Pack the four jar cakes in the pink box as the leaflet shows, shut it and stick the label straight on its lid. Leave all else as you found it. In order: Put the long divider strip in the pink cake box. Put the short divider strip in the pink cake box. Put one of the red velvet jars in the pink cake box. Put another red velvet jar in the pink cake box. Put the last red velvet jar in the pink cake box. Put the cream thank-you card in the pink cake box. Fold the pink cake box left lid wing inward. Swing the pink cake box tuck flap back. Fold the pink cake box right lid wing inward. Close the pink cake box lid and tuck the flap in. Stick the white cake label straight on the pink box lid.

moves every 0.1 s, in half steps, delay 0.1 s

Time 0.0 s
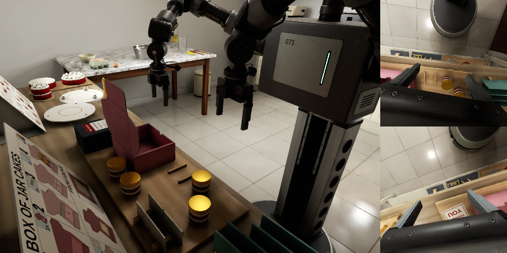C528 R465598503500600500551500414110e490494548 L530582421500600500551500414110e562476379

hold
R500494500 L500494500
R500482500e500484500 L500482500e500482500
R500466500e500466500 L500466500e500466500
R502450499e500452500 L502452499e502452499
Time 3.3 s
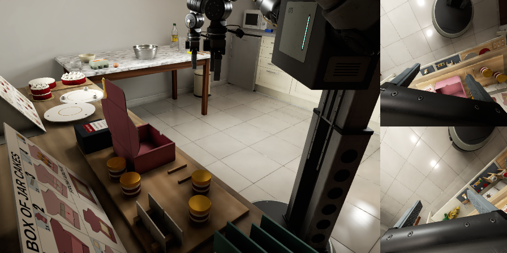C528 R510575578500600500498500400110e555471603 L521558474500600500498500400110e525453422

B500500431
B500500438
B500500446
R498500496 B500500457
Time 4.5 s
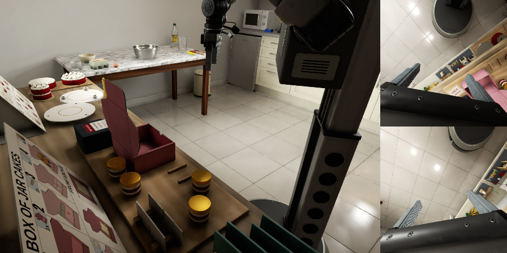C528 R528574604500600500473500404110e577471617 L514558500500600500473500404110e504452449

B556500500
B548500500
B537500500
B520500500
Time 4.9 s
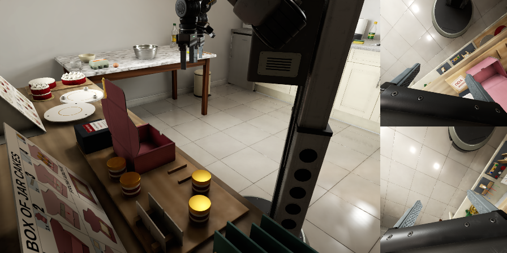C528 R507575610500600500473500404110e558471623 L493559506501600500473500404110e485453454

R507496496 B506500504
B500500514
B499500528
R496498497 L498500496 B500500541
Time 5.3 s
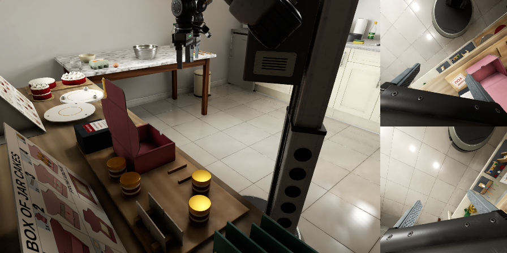C528 R502574607500600500477500403110e551471622 L492558503500600500477500403110e484452451

B500500553
R492500498 L494502497 B500500564
B500500571
R503496496 L504498495 B500500575
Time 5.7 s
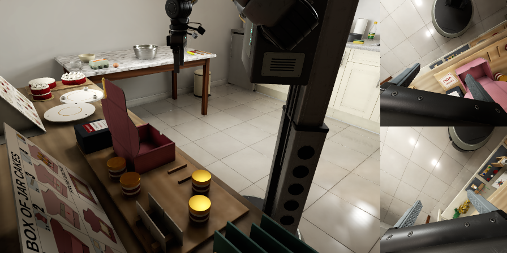C528 R478575591500600500494500400110e525471614 L487559487500600500494500400110e489453434

R503498496 B500500579
B500500579
B500500576
B500500570
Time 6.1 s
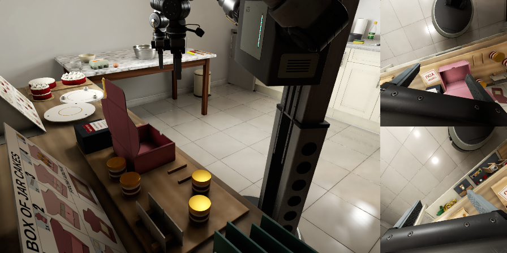C528 R455575565500600500516500401110e495471598 L486559465500600500516500401110e500452414

B500500563
B500500552
R504498503 B500500541
R502500504 B500500527
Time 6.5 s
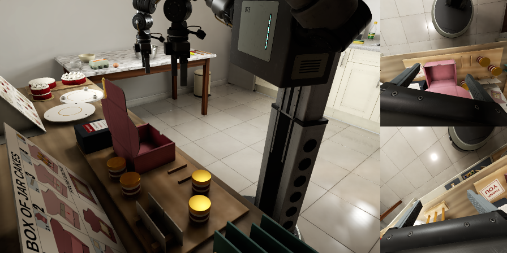C528 R443574543500600500532500405110e477471582 L489558450500600500532500405110e511453402

L500500504 B500500513
R501500506
hold
hold
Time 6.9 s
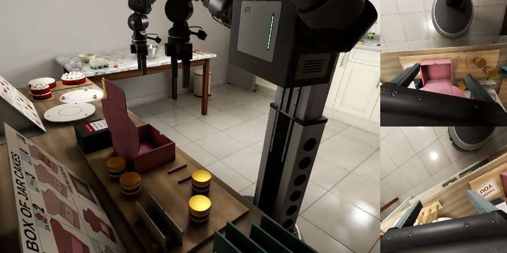C528 R441574541500600500534500406110e475471580 L490558448500600500534500406110e512453400

R501500497
L499500498
hold
hold
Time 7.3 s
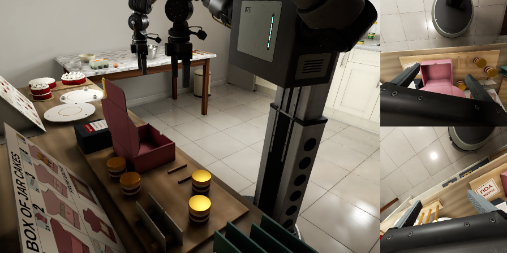C528 R441575540500600500534500406110e475471580 L489558448500600500534500406110e512453401

R501500502
hold
hold
hold
hold
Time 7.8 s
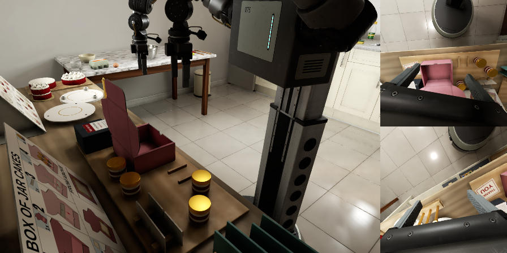C528 R441575541500600500534500406110e475471580 L490558448500600500534500406110e512453401

R501498506
R501498515
R502496524501500502500
R502496533500498504500e520494521
R503494539
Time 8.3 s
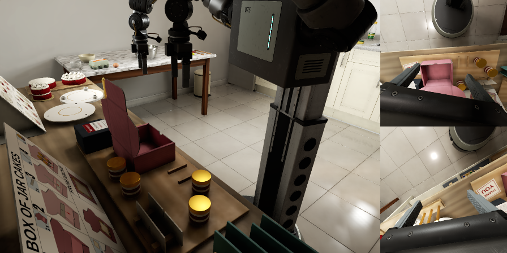C528 R441574544499600500534500406110e477470584 L490559448500600500534500406110e512453401

R507494546499498503500
R509496552499498503500e535504540
R512500557499496503500e539506543
R516504560499496503500e543508547
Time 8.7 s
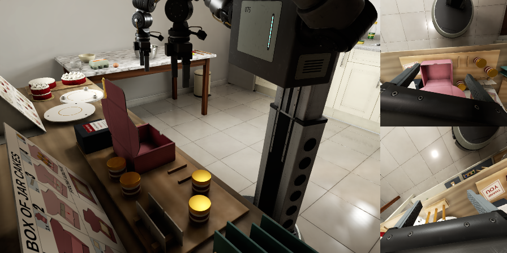C528 R443573554497600499536500407110e484471591 L490559448500600500534500406110e512453401

R520508559497494504500e547516550
R526514557495492503500e552522554
R533522553494490501500e552532554
R537530544493490499500e548540552
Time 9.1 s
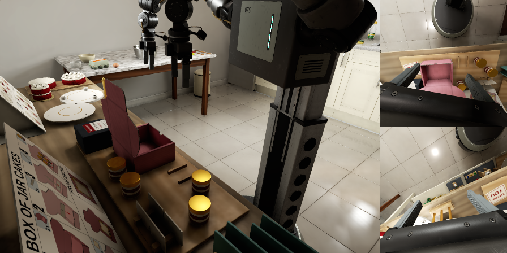C528 R447575565495600496540498408110e494475602 L490558448500600500534500406110e512453401

R540540533491486500500e546548548
R543546520488482499500e545558546
R546554505487478500500e544568544
R545558487484474500500e536576538
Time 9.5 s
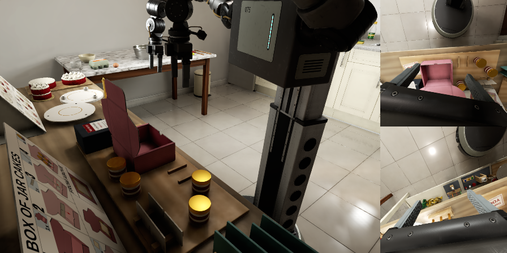C528 R455583571496599488549492413110e503487611 L490559448500600500534500406110e512453401

R543564470484470500500e525584530
R541566453482466500500e516588521
R538566435480462501500e505594513
R535562418479456502500e494596501
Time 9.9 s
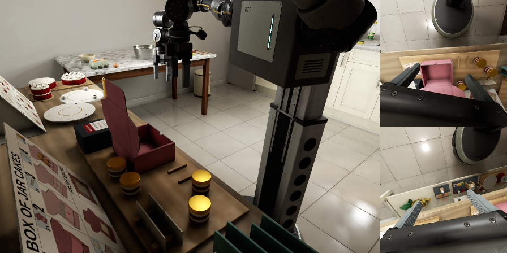C528 R463596564499597476567482428110e507504616 L490558448500600500534500406110e512452401

R531558404478450505500e482594492
R532554394479446507500e472592481
R526542384479442511500e459582470
R525534380482438512500e447574460
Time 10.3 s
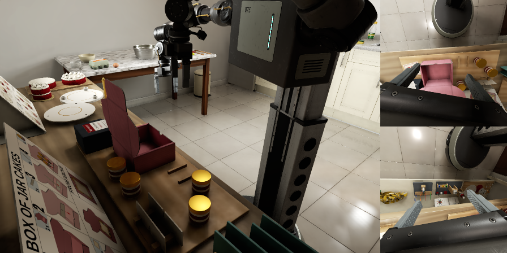C528 R470607545507593463588477458110e502522612 L490558448500600500534500406110e512453401

R522524380482436514500e441566452
R521516382483432516500e434556444
R520510389485430519500e429538438
R519504399488430520500e427524435
